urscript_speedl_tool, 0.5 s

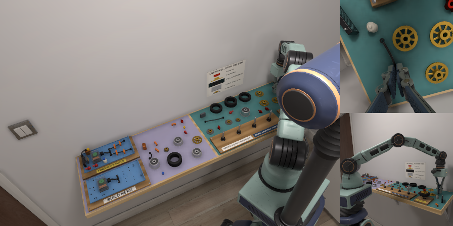R 526 979 1132, -1 100 -1, -93 -1 -36, 4. Base. Camera 1005, -8 70 71, 99 11 0

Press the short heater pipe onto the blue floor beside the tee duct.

speedl(in_tool([-0.019, -0.002, 0.008, 0.00, 0.00, 0.00]), a=5)
rq_move(255)
set_base([0.000, 0.000, 0.000])
